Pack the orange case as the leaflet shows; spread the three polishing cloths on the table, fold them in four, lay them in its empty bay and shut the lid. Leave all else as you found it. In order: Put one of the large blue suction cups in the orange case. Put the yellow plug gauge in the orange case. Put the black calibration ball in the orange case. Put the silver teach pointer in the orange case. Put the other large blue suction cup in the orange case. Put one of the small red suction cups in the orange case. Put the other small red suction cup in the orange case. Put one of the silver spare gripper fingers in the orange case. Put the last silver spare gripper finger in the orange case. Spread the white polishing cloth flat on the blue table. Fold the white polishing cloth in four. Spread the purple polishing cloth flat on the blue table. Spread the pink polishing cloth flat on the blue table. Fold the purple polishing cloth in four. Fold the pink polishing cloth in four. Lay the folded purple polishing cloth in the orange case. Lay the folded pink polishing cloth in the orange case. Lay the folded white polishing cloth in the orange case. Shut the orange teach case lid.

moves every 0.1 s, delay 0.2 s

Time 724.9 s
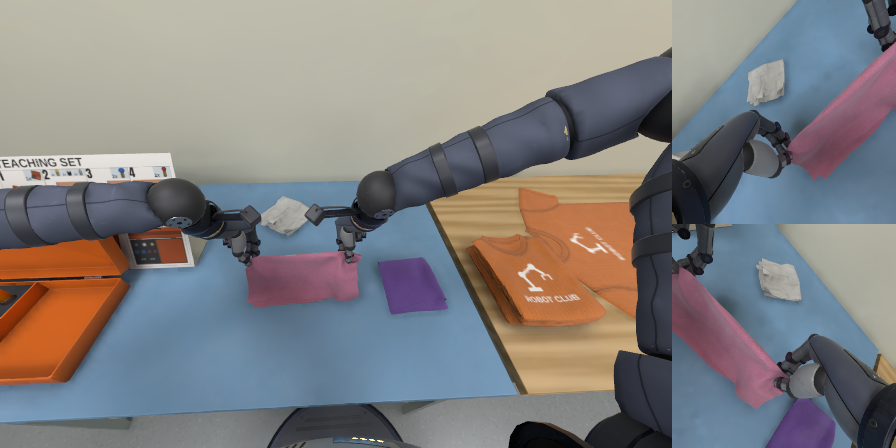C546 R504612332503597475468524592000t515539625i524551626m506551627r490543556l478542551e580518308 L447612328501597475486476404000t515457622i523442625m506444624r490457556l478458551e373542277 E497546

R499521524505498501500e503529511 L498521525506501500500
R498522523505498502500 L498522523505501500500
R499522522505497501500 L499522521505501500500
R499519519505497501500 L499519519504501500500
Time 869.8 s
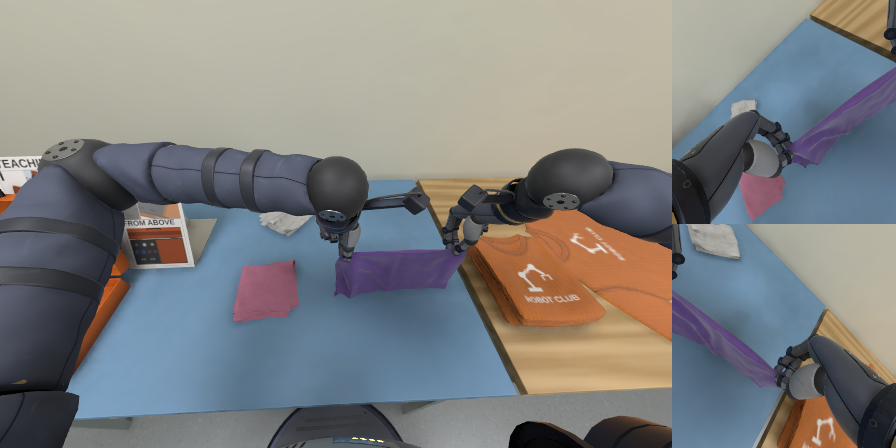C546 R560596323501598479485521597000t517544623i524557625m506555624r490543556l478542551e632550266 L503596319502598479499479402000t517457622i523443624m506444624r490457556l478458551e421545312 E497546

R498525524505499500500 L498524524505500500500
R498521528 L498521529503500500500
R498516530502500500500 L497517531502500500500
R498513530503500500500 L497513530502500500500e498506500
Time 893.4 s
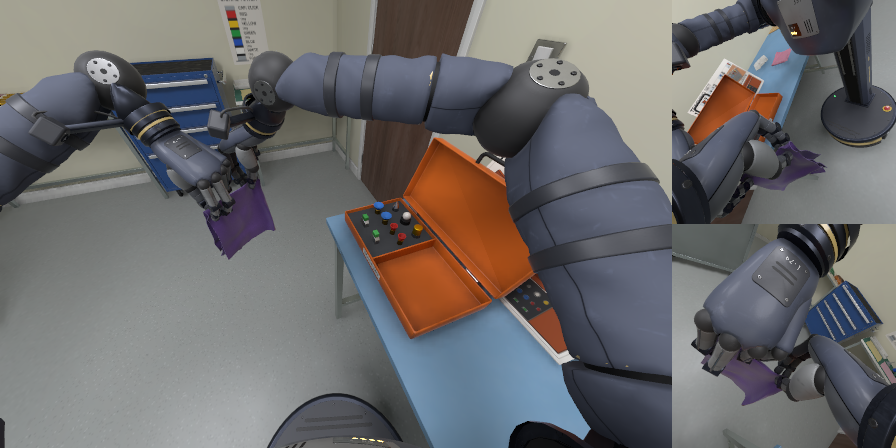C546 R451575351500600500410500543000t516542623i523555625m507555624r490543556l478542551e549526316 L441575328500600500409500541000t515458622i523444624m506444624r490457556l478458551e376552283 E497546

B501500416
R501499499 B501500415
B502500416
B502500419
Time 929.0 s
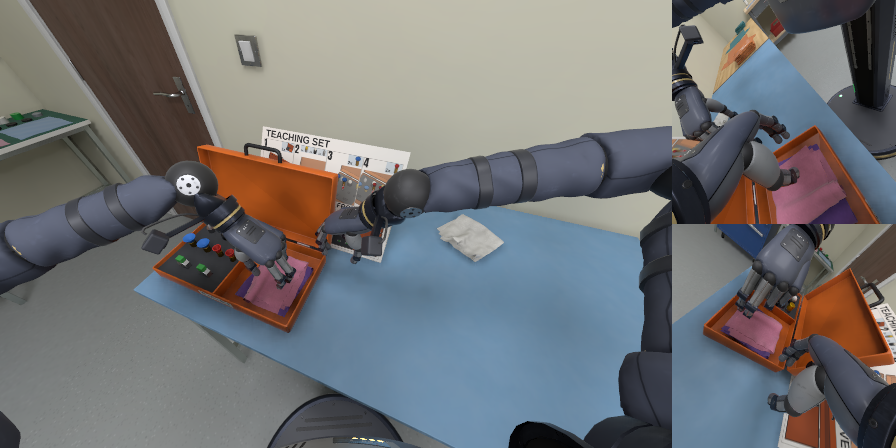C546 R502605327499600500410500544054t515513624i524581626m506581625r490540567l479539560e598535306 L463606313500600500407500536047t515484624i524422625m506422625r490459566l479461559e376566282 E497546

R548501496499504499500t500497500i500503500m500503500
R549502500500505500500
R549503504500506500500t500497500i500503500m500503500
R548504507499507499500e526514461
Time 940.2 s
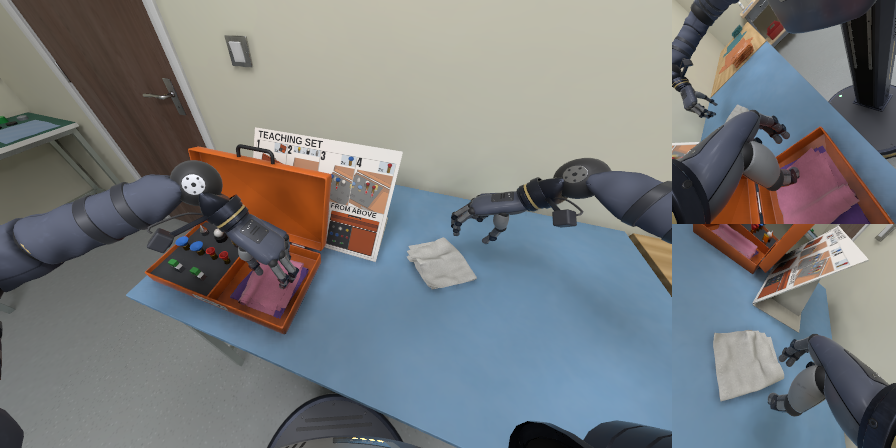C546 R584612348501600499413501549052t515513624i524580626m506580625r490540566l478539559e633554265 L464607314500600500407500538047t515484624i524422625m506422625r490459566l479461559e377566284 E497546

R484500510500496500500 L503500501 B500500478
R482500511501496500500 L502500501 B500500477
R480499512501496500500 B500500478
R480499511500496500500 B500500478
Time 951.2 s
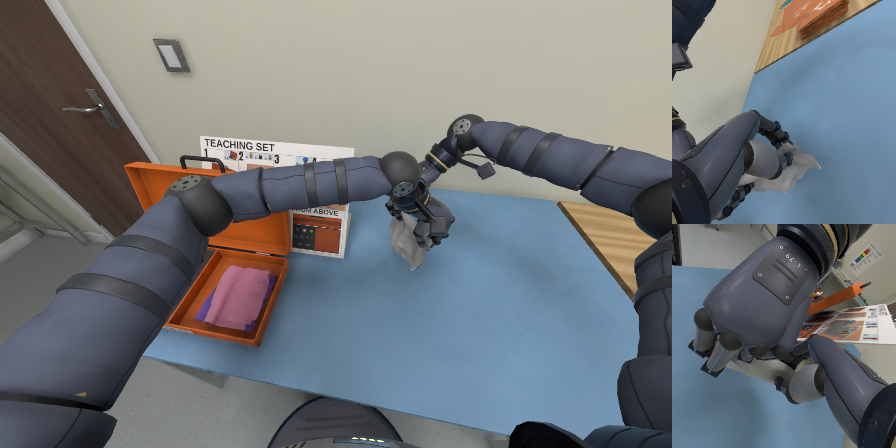C546 R540603356500600500403500476004t516540623i523559625m506559624r489543556l478542551e608549302 L547603332501600501404501472003t516459622i523441624m506441624r490457556l478458551e444561316 E497546

R471497470500512500500e507492492 L460498468499512501500
R470497470500512500500e503487495 L460498469499512500500
R469497471500511501500e498485499 L459498470499511500500
R467501473500510501500e493487503 L458501473499510501500
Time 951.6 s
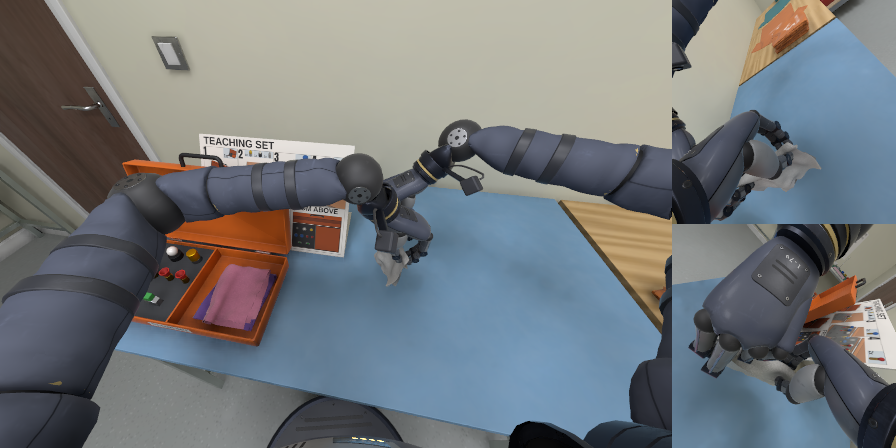C546 R528600343500600500400500493004t515540623i523559625m506559624r489543556l478542551e611545298 L530600319500600501401500489003t516459622i523441624m506441624r490457556l478458551e427559314 E497546

R465500476500509500500 L457501476499510501500
R463502479499508500500 L455502479499509500500
R460502483500507500500 L454503483499507500500
R458503486500506500500e466481519 L454504487499505501500
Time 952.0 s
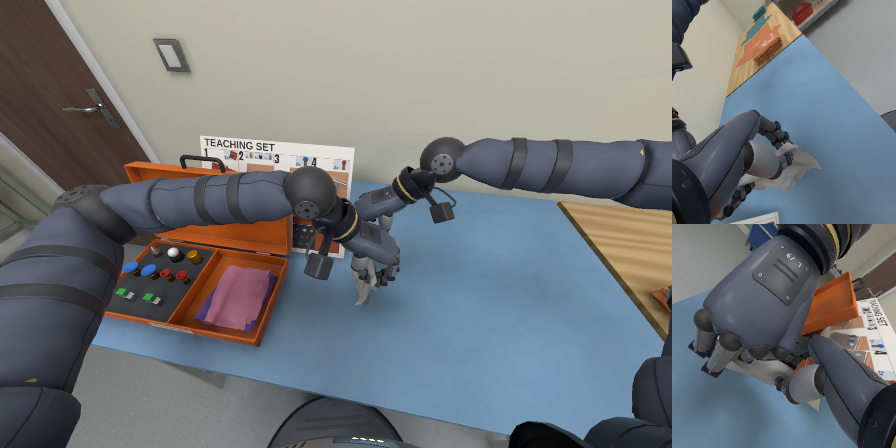C546 R514601332500600500400500508004t515540623i523559625m506559624r489543556l478542551e608539299 L513600307500600501400500504003t516459622i523441624m506441624r490457556l478458551e410561309 E497546

R457504489500504500500e462481519 L454505489499504501500
R457505492500503501500e458486519 L454505492500503500500
R457505494500503501500e458488517 L454506494500503500500
R461505495 L459506495
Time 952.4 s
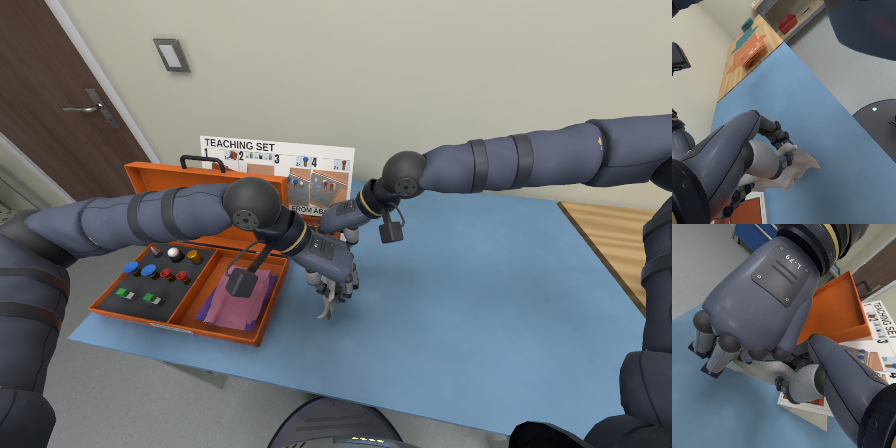C546 R496602326501600500401501516004t515540623i523559625m506559624r489543556l478542551e595531307 L493602301500600500401500513003t516459622i523441624m506441624r490457556l478458551e391564298 E497546

R467505496 L466505496499501501500
R476503496500501500500 L475503497499501501500
R484502498 L483502498
R492501499 L491501499
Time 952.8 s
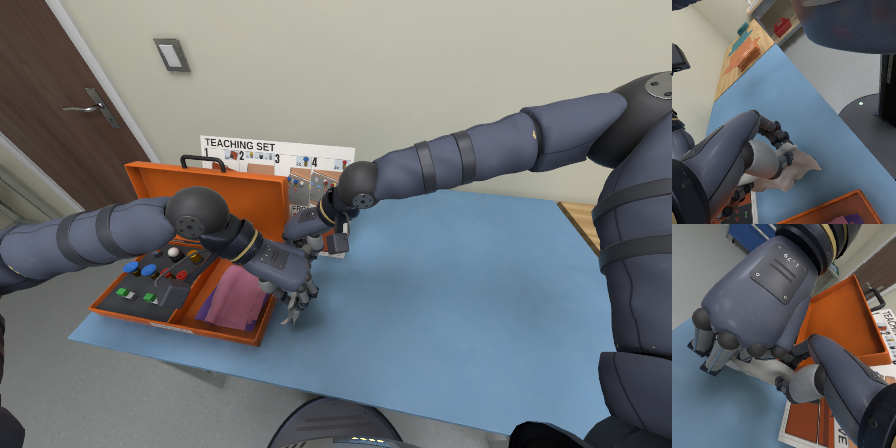C546 R480604323500600500402500519004t515540622i523559625m506559624r489543556l478542551e579528313 L476604299501600500401501515003t516459622i523441624m506441624r490457556l478458551e377566284 E497546

R497500500
hold
hold
hold
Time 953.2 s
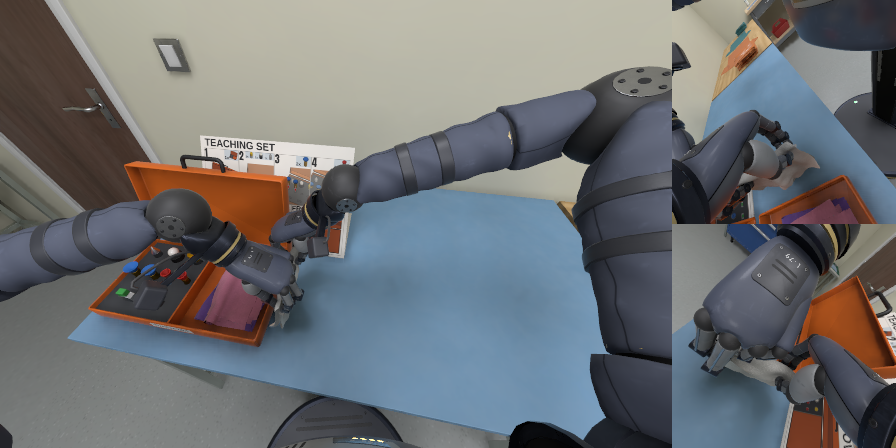C546 R475605323500600500402500519004t515540622i523559625m506559624r489543556l478542551e573528314 L471605298500600500401500516003t516459622i523441624m506441624r490457556l478458551e374566279 E497546

hold
hold
hold
hold
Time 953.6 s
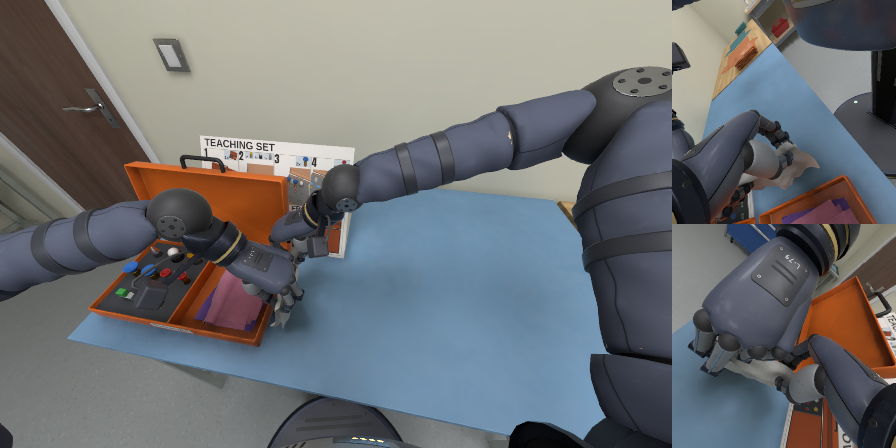C546 R475605323500600500402500519004t515540622i523559625m506559624r489543556l478542551e573528314 L471605298500600500401500516003t516459622i523441624m506441624r490457556l478458551e374566279 E497546

hold
hold
hold
hold
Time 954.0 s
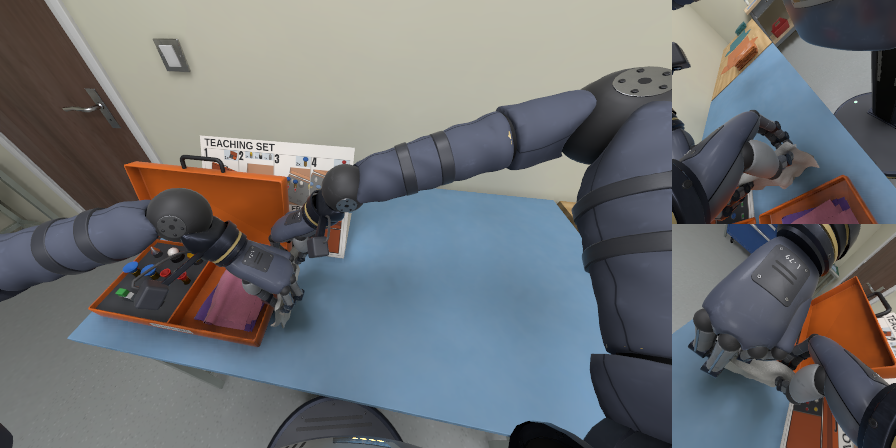C546 R475605323500600500402500519004t515540622i523559625m506559624r489543556l478542551e573528314 L471605298500600500401500516003t516459622i523441624m506441624r490457556l478458551e374566279 E497546

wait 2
R497505499500501501500 L497506500
R494510499 L494511500501501500500
R490513499e486501504 L490514500
R487513502501500500500 L487513501
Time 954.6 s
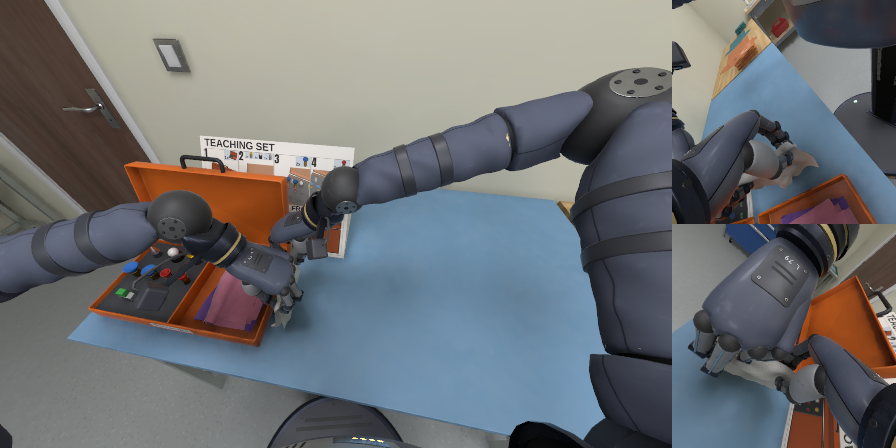C546 R474606322499600500402499520004t515540622i523559625m506559624r489543556l478542551e573528315 L470606298500600500401500516003t516459622i523441624m506441624r490457556l478458551e373566279 E497546

R483511502501500499500 L483511503500500499500
R481509503500500498500 L480509503499500498500
R478506504 L478506504
R475505504 L476505504
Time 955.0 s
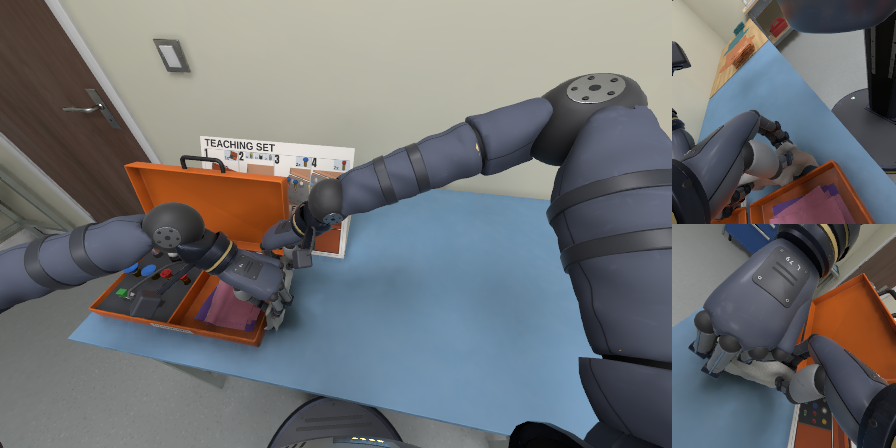C546 R468612323500600500402500520004t515540622i523559625m506559624r489543556l478542551e566529317 L464612299501600500401501517003t516459622i523441624m506441624r490457556l478458551e370568273 E497546

R473505504500500499500 L474505504500500499500
R473506504500500498500e470507502 L472506504
R473507505500500498500e470507501 L472508505500500498500
R473509505500500498500e472511501 L473509505500500498500
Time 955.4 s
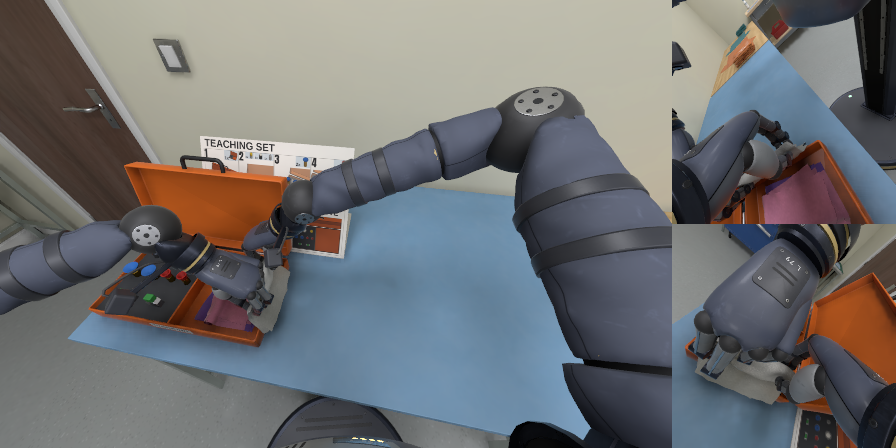C546 R458614325503600500402503520004t515540622i523559625m506559624r489543556l478542551e555533319 L454614301503600500401503517003t516459622i523441624m506441624r490457556l478458551e365567263 E497546

R475510504500500498500e475518502 L475510504499500498500
R478511503500500498500e480524503 L478511504499500498500
R480511504500501498500e483525502 L480512504500500498500
R482511504e484525501 L482512503500500498500
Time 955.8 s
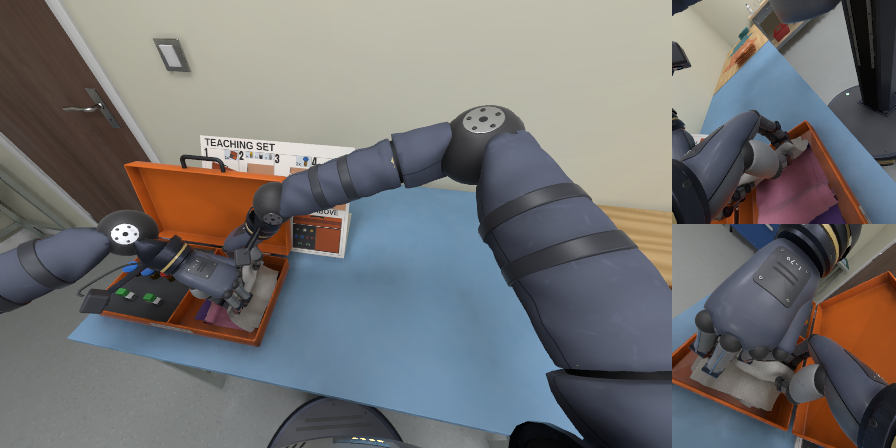C546 R447618327506600499402506520004t515540623i523559625m506559624r489543556l478542551e543538319 L443618302506600499402506517003t516459622i523441624m506441624r490457556l478458551e363566254 E497546

R485511502500500499500e488526501 L485511502
R488509502e491525501 L488509502
R491507502e493520500 L492507502
R495506502e496514500 L495505501
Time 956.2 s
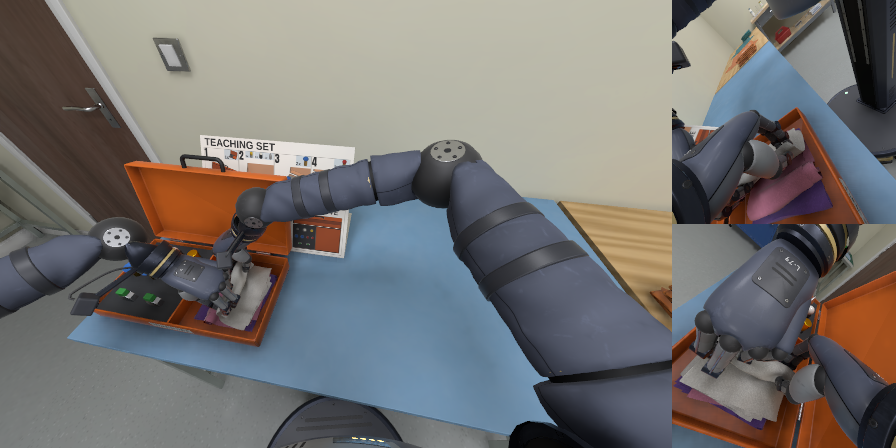C546 R440623328509600499402509520004t515540623i523559625m506559624r489543556l478542551e537549320 L435623304509600499402509517003t516459622i523441624m506441624r490457556l478458551e362566250 E497546

R497503500 L497503500
hold
hold
hold
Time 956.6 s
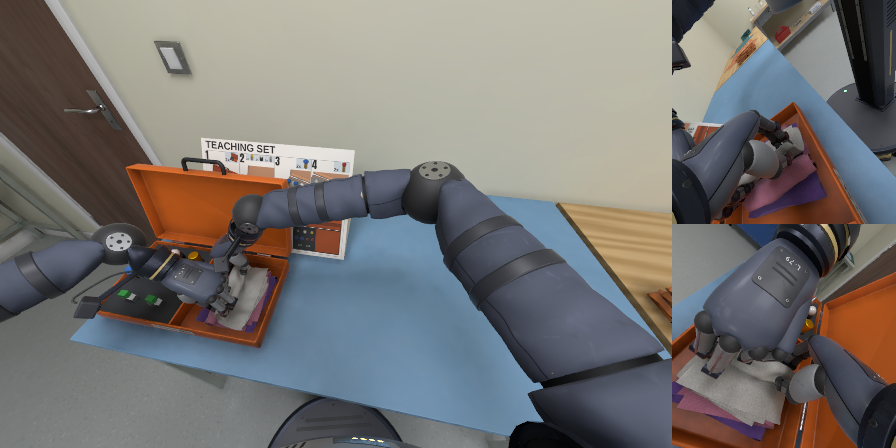C546 R437626328508600499402508520004t515540623i523559625m506559624r489543556l478542551e535557320 L433626304509600499402509517003t516459622i523441624m506441624r490457556l478458551e361566249 E497546

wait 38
R499500501500500501500 L498500500500500501500t500493498
R497501502500499502500t501503499i500498499m500499499r500499502l500499501e501510500 L496500500500499502500t499498499i500502499m500501499r500501502l500501501
R495501502500499503500t500493501i500504500m500505500r500498507l501498506e503514500 L495499501500499503500t499508502i500496501m500495501r500502507l501502505
R494500501500500504500t500490502i500505501m501506501r500499506e501513500 L495500501500500504500t499512502i501495501m501494501r500502508
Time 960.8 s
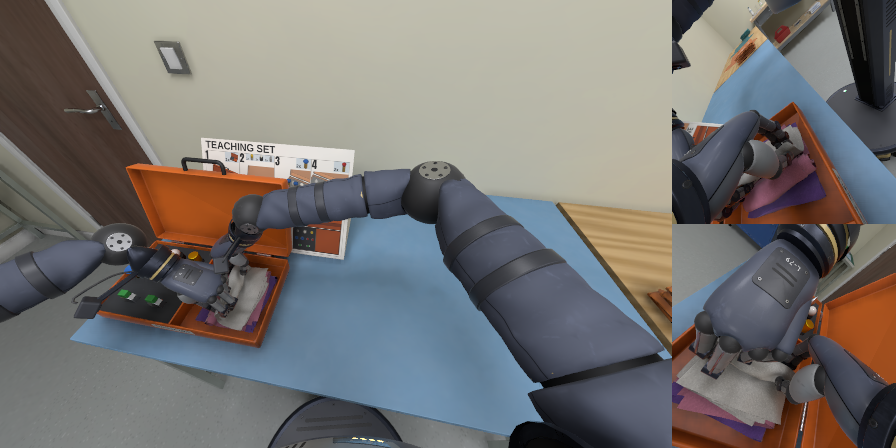C546 R437626328508600499402508520004t515540623i523559625m506559624r489543556l478542551e535557320 L433626304508600499402508517003t516459622i523441624m506441624r490457556l478458551e361566249 E497546

R494499500501500504500t500482502i500513501m501513501r500499504e502512500 L494500501501500505500t499519502i500487501m501487501r500501507l500501503
R494498501501500504500t500491501i500505501m500505501r500500502e502511500 L494498501501500504500t499508501i500496501m500496501r500500504l500500502
R495499501501500503500t500489500i500510500m500509500r500500502l500500502e501512499 L494498501501500503500t500511500i500491500m500491500r500500502
R495499501t500498500i500502500m500501500e499510498 L495498501t500502500i500498500m500499500l500500502
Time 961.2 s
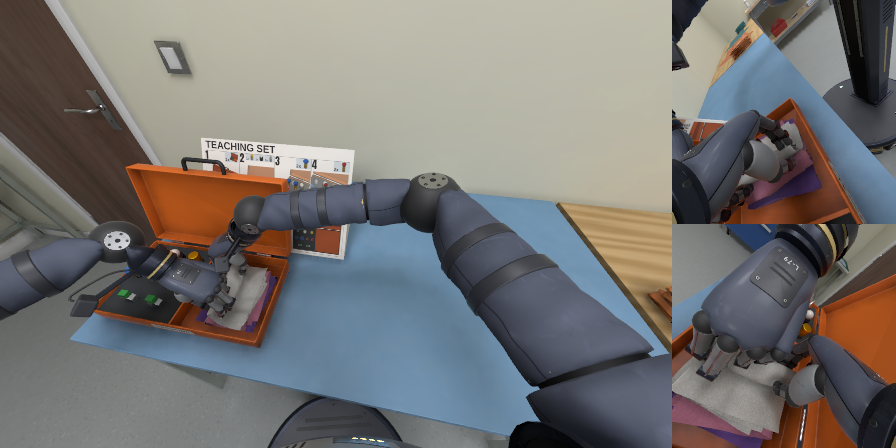C546 R434626329503600499402503519021t515530624i524565625m507566625r490541562l479540556e535562320 L430626304503600499401503516021t515470624i524435625m507434625r490460564l479460556e361565249 E497546

R496499501t500493500i500507500m500506500r500500502l500500502e498508498 L496499501t500507500i500493500m500493500l500500502
Ri500504500e498507499 L498501500
R499500500 Li500496500
Rr500499501l501499501
